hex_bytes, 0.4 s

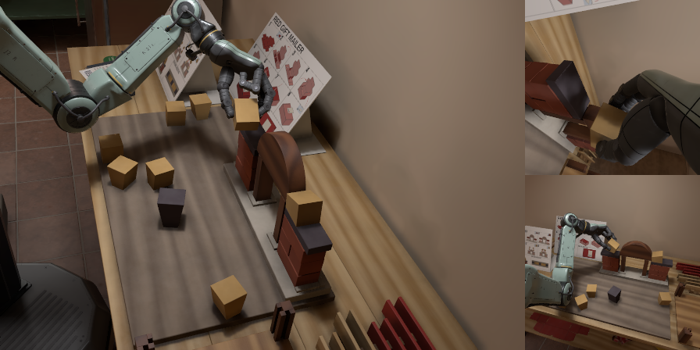R 39 663 1020, 15 62 -77, 98 0 20, 48, tips 20 22 149, 31 89 150, 8 89 150, -13 51 67. Base. Camera 926, 8 64 76, 99 -12 0

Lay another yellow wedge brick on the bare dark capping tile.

9AE9CA8A469C666704B47800800800800800800800800800800800800800800800
